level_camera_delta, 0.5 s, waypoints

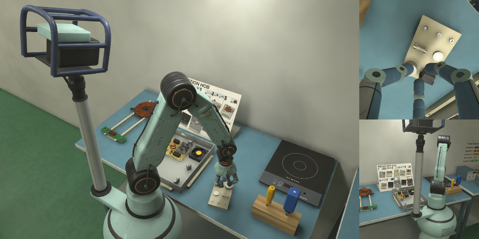R 159 1107 858, 5 100 3, -90 3 44, 21, tips 0 -19 146, 16 9 146, -16 9 146. Base. Camera 1201, -3 64 77, 100 4 0

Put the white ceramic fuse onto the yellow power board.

R508519479497488505501t500500500i500500500m500500500 B500500500
